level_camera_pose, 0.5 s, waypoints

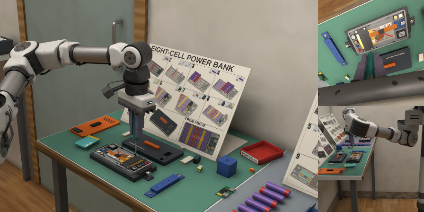R -48 506 1034, 0 100 0, -65 0 76, 14. Base. Camera 1466, 1 38 92, 100 -3 0
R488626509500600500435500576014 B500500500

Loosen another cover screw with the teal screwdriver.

R484626505500600500548500588000
